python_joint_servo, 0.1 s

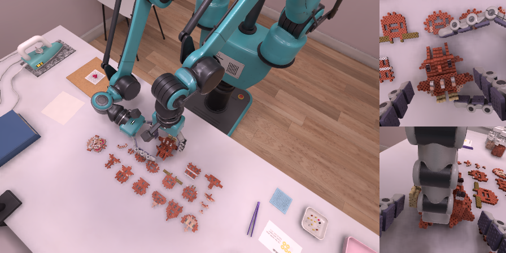R joints 3 74 142 68 98 87, 650 27 28, -10 92 -37, 99 10 0, 105. L joints -14 43 132 -4 82 20, 638 43 69, 14 3 -99, 10 -99 -2, 89. Torso joints 78. Camera 784 190 651, -38 -19 -91, -58 81 7
right.servo_j([0.046, 1.288, 2.475, 1.183, 1.707, 1.515])
right.gripper.move(0.105)
left.servo_j([-0.246, 0.755, 2.300, -0.064, 1.439, 0.349])
left.gripper.move(0.089)
torso.move(0.078)

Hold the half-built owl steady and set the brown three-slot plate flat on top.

right.servo_j([0.047, 1.287, 2.475, 1.183, 1.708, 1.515])
right.gripper.move(0.114)
left.servo_j([-0.240, 0.708, 2.251, -0.063, 1.439, 0.343])
